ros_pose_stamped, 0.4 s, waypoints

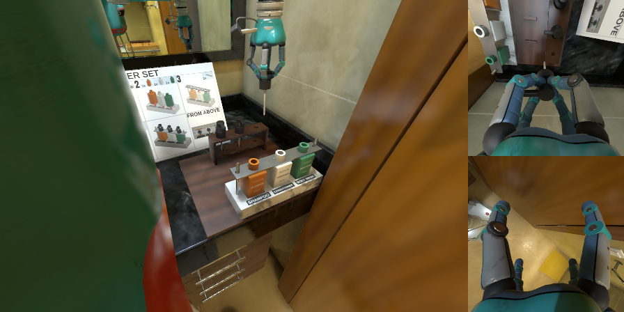R 236 -437 626, 56 -3 -83, -7 -100 0, 126, tips 0 -73 123, 72 0 123, 0 72 123, -72 0 123. L 468 470 273, 5 0 -100, -69 73 -3, 9, tips 0 12 120, 10 0 119, 0 -11 119, -11 0 120. Base. Head 58 38. Camera 121 73 406, 42 67 -62, 85 -53 0
right_pose: {position: {x: 0.2359, y: -0.4372, z: 0.6256}, orientation: {x: 0.956, y: -0.033, z: 0.292, w: 0.007}}
right_gripper: {position: 0.1261}
right_thumb: {thumb_x: 0.0000, thumb_y: -0.0725, thumb_z: 0.1232}
right_index: {index_x: 0.0724, index_y: 0.0000, index_z: 0.1233}
right_middle: {middle_x: 0.0000, middle_y: 0.0724, middle_z: 0.1233}
right_ring: {ring_x: -0.0724, ring_y: 0.0000, ring_z: 0.1233}
left_pose: {position: {x: 0.4682, y: 0.4696, z: 0.2727}, orientation: {x: -0.370, y: 0.929, z: -0.007, w: 0.023}}
left_gripper: {position: 0.0092}
left_thumb: {thumb_x: 0.0000, thumb_y: 0.0118, thumb_z: 0.1198}
left_index: {index_x: 0.0099, index_y: 0.0000, index_z: 0.1191}
left_middle: {middle_x: 0.0000, middle_y: -0.0108, middle_z: 0.1189}
left_ring: {ring_x: -0.0106, ring_y: 0.0000, ring_z: 0.1196}
base: {forward: 0.0000, left: 0.0000, turn_left: 0.000}
head: {pan: 1.013, tilt: 0.667}

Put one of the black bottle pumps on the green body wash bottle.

right_pose: {position: {x: 0.2371, y: -0.4374, z: 0.6254}, orientation: {x: 0.956, y: -0.033, z: 0.292, w: 0.007}}
left_pose: {position: {x: 0.4736, y: 0.3662, z: 0.2770}, orientation: {x: -0.482, y: 0.876, z: -0.004, w: 0.011}}
left_gripper: {position: 0.0000}
left_thumb: {thumb_x: 0.0000, thumb_y: 0.0071, thumb_z: 0.1181}
left_index: {index_x: 0.0027, index_y: 0.0010, index_z: 0.1151}
left_middle: {middle_x: 0.0000, middle_y: -0.0045, middle_z: 0.1163}
left_ring: {ring_x: -0.0036, ring_y: 0.0010, ring_z: 0.1164}
base: {forward: 0.0001, left: 0.0000, turn_left: 0.000}
